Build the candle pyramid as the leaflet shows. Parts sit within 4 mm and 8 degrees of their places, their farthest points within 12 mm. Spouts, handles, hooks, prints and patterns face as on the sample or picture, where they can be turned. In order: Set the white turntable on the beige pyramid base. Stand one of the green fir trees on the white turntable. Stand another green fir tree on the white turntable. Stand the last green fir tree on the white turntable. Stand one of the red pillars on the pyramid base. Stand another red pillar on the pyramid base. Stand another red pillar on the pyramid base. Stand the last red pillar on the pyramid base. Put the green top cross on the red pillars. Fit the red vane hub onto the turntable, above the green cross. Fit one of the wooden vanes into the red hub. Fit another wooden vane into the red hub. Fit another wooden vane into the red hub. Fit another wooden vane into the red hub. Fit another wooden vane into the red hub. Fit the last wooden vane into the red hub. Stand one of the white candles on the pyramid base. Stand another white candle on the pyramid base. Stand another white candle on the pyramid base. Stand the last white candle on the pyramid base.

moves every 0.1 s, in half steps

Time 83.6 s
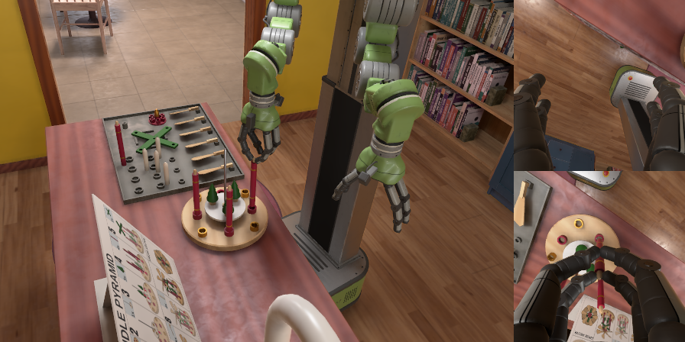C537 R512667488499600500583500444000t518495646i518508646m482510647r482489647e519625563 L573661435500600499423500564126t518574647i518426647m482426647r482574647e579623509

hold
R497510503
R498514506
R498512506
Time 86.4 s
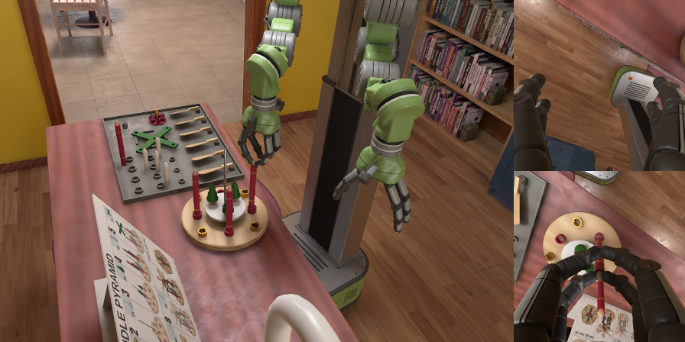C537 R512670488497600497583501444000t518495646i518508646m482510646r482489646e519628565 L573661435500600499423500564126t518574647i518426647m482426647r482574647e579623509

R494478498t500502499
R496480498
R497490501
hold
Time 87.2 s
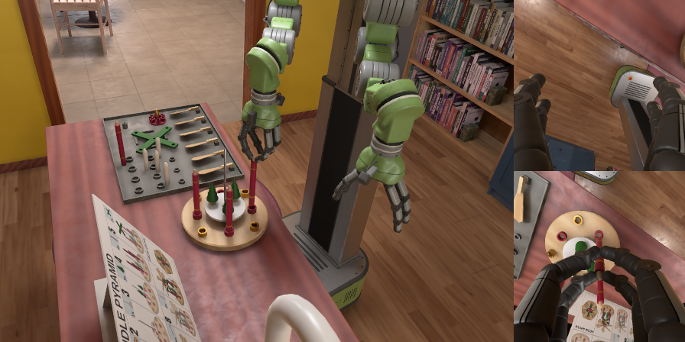C537 R512666488497600497583500444000t518495646i518508646m482510647r482489647e519626565 L573661435500600499423500564126t518574647i518426647m482426647r482574647e579623509

R498510510
R498510510
hold
R497504501501500498500
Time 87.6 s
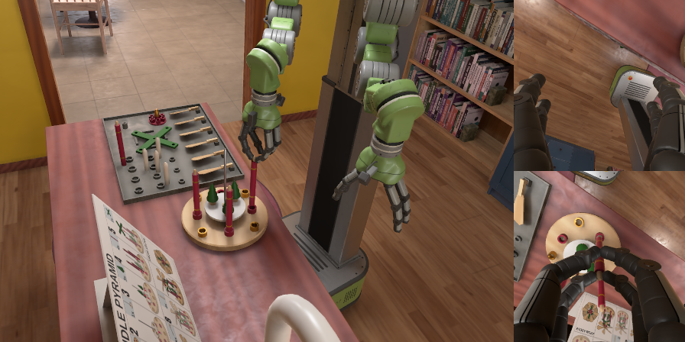C537 R512667489497600497583500444000t518495646i518508646m482510647r482489647e520627566 L573661435500600499423500564126t518574647i518426647m482426647r482574647e579623509

hold
hold
hold
R496510500
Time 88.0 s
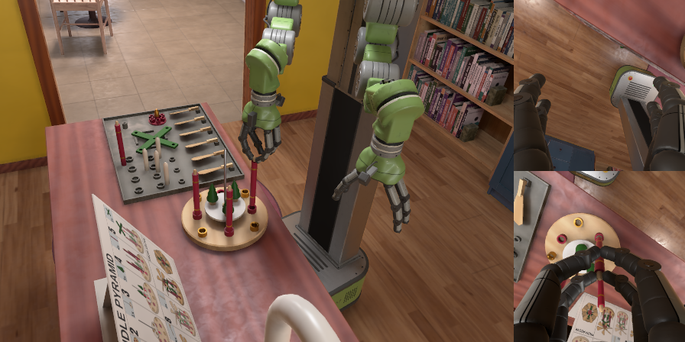C537 R512667489498600497583500444000t518495646i518508646m482510647r482489647e519627566 L573661435500600499423500564126t518574647i518426647m482426647r482574647e579623509

R496518500
R496522500
R496520500
R496520500
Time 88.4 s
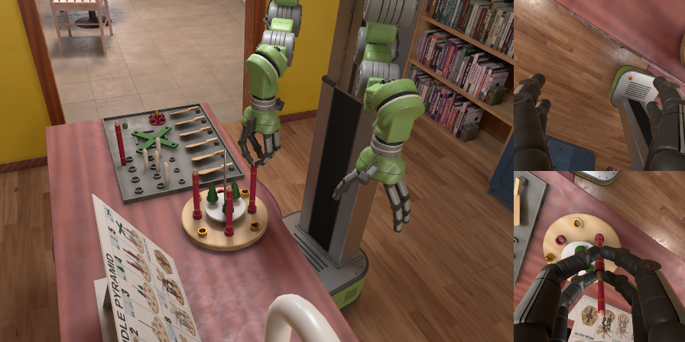C537 R512671489498600497583500444000t518495646i518508646m482510647r482489647e519628566 L573661435500600499423500564126t518574647i518426647m482426647r482574647e579623509

R496522500
R497530503503500499500
R496538505505500498500
R496542505508500497500
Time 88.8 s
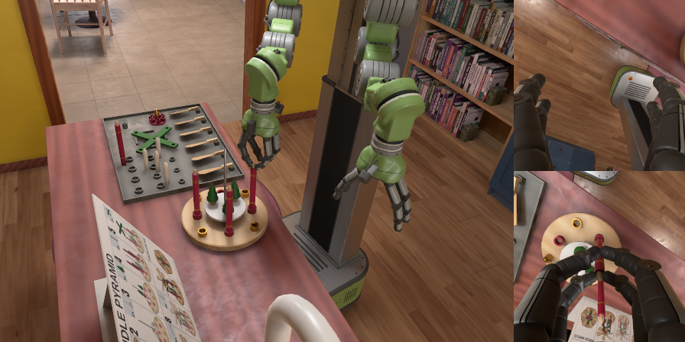C537 R512673489498600497583500444000t518495646i518508646m482510646r482489646e519629566 L573661435500600499423500564126t518574647i518426647m482426647r482574647e579623509

R496542505508500497500
hold
hold
R496520505503500499500
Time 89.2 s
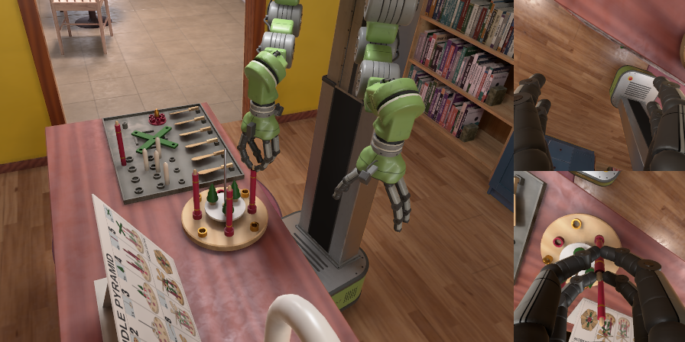C537 R512674489498600497583500444000t518495646i518508646m482510646r482489646e519630565 L573661435500600499423500564126t518574647i518426647m482426647r482574647e579623509

R498508506500500500500
R497504503498500499500
Ri500496498
hold
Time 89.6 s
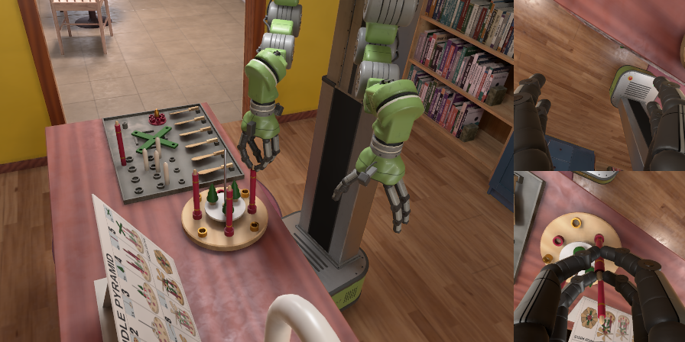C537 R512674489498600496583500444000t518495646i518508646m482510647r482489647e520630567 L573662435500600500423500564126t518574647i518426647m482426647r482574647e579623509

hold
hold
hold
R498506504
R500506504
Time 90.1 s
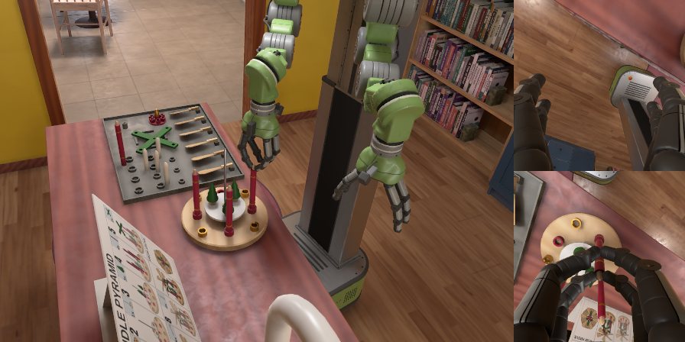C537 R512674489498600496583500444000t518495646i518508646m482510647r482489647e520630567 L573661435500600499423500564126t518574647i518426647m482426647r482574647e579623509

hold
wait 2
Rt500501499i500498499m500496498r500504498
Rt500494500i500505500m500502499r500499499
Rt500486500i500511501m500508500r500492500
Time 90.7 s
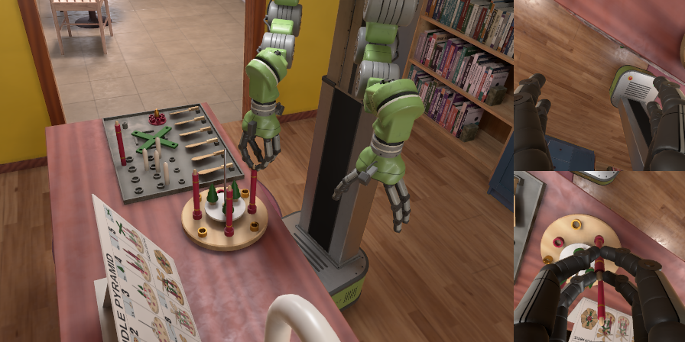C537 R512674489498600496583500444000t518494646i518509646m482511646r482489646e520630567 L573661435500600499423500564126t518574647i518426647m482426647r482574647e579623509

Rt500485500i500513501m500510500r500490500
Rm500509501r500491501
Rt500496500i500504500m500505500
Rr500498500
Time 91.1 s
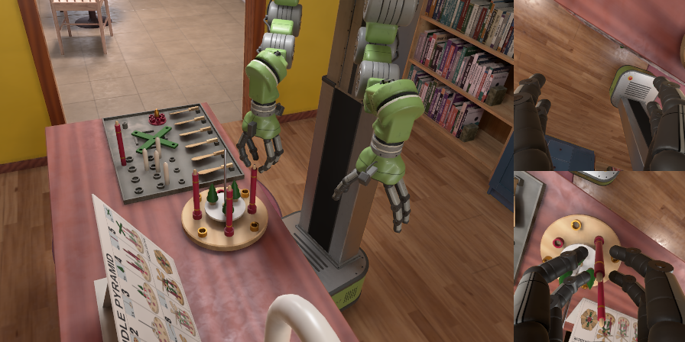C537 R512674489498600496583500444026t518479646i518521647m482521646r482479647e520631567 L573661435500600499423500564126t518574647i518426647m482426647r482574647e579623509

hold
R493494501
R488478502500502500500
R480468507500504500500
R466472514500508500500
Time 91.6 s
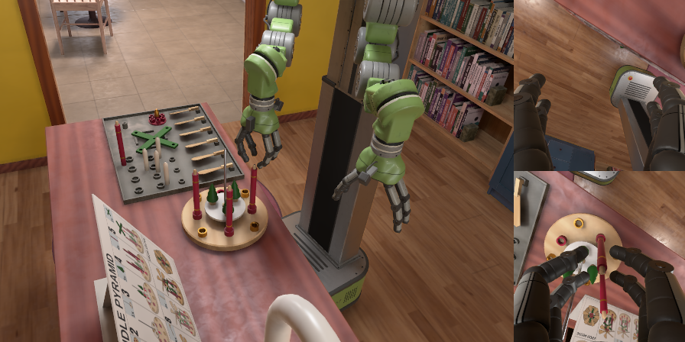C537 R511670490498600496582500443026t518479646i518521647m482521646r482479646e519628567 L573661435500600499423500564126t518574647i518426647m482426647r482574647e579623509

R445478523500516500500e494492504
R421484535501522498500
R400486544501528498500
R389488550503532499500
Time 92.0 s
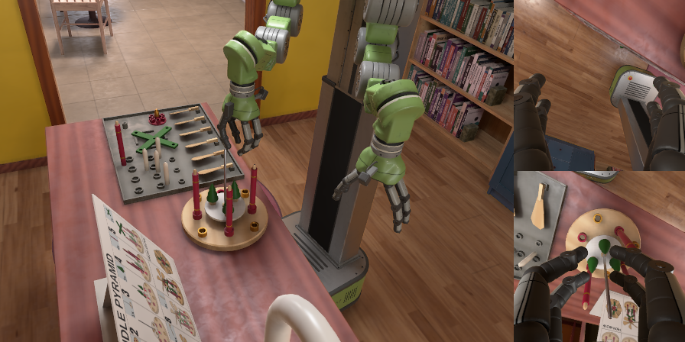C537 R497666497498600496573499432026t518479646i518521647m482521646r482479646e514627571 L573662435500600499423500564126t518574647i518426647m482426647r482574647e579623509

R384486552503534499500
R382486551502534501500
R382488551502534501500
R384488552503534499500
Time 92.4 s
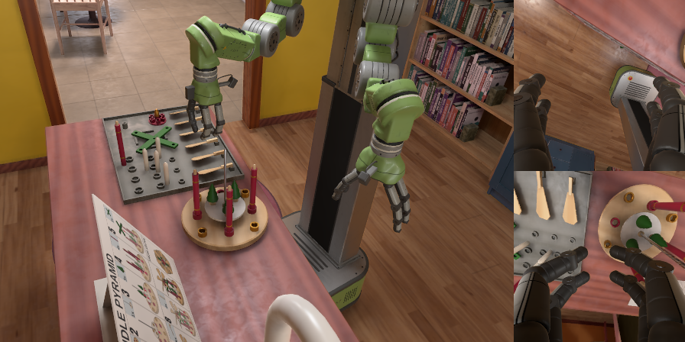C537 R473662508498600498554499416026t518479646i518521647m482521646r482479646e505624575 L573661435500600499423500564126t518574647i518426647m482426647r482574647e579623509

R382494551501534498500
R382506551500534500500
R381516553502534501500
R380518551502534501500
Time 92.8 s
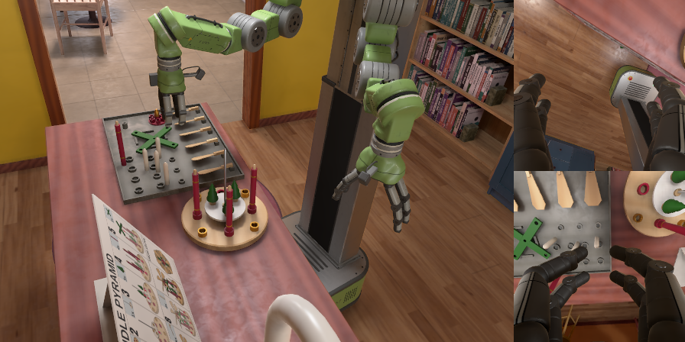C537 R450662520499600499532499405026t518479646i518521647m482521646r482479646e495622578 L573661435500600499423500564126t518574647i518426647m482426647r482574647e579623509

R383520549502534501500
R385520548500534500500
R393520545500530500500
R404518539500528500500
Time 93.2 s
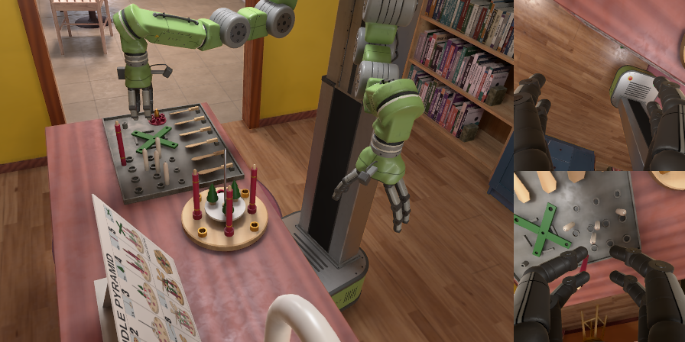C537 R430664530500600500511500401026t518479646i518521647m482521646r482479646e482620579 L573661435500600499423500564126t518574647i518426647m482426647r482574647e579623509

R418516531499524502500
R433514527499518502500
R449512518499512502500
R461510512502510501500
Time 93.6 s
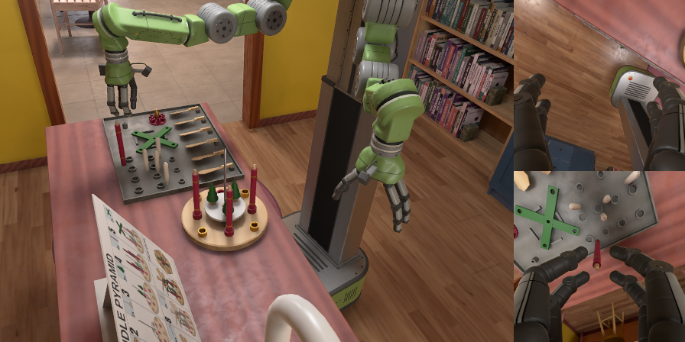C537 R414667538500600500495500400026t518479646i518521647m482521646r482479646e474617581 L573661435500600499423500564126t518574647i518426647m482426647r482574647e579623509

R474508507
R485506500500502500500
hold
hold
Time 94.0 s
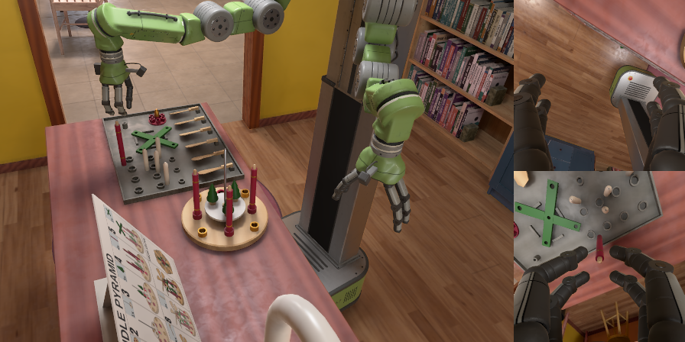C537 R411667539500600500492500400026t518479646i518521647m482521646r482479646e472616580 L573661435500600499423500564126t518574647i518426647m482426647r482574647e579623509

hold
hold
hold
R494506498
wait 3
R493522497
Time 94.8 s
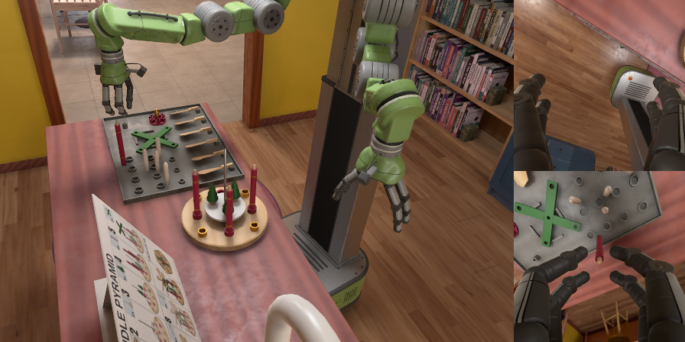C537 R411667539500600500492500400026t518479646i518521647m482521646r482479646e472617580 L573661435500600499423500564126t518574647i518426647m482426647r482574647e579623509

R493540497500502500500
R494552498
R494548498
R494540498
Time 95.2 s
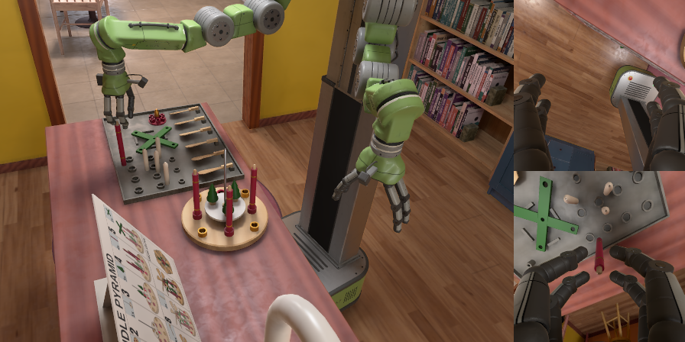C537 R411676538500600500491500400026t518479646i518521647m482521646r482479646e472620581 L573661435500600499423500564126t518574647i518426647m482426647r482574647e579623509

R494530498
R494518498
hold
hold
Rt500502500i500497500m500498500r500502500
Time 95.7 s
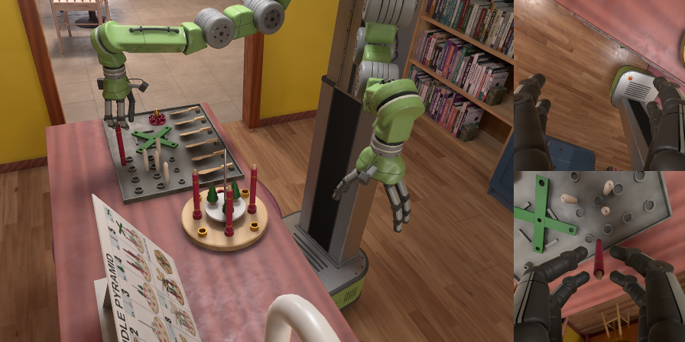C537 R411678538500600500491500400026t518479646i518521647m482521646r482479646e473622581 L573661435500600499423500564126t518574647i518426647m482426647r482574647e579623509

Rt500504500i500495500m500495500r500505500
Rt500504500i500495500
Rt500504500i500495500m500495500r500505500
Rt500504500i500495500m500495500r500505500
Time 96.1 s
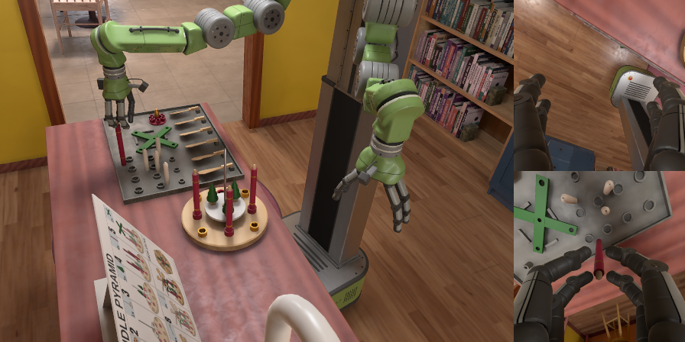C537 R411678538500600500491500400016t518483646i518516647m482517646r482483646e473622581 L573661435500600499423500564126t518574647i518426647m482426647r482574647e579623509

Rt500504500i500495500m500495500r500505500
Rt500504500i500495500m500495500r500505500
Rt500504500i500495500m500495500r500505500
Rt500504500i500495500m500495500r500505500
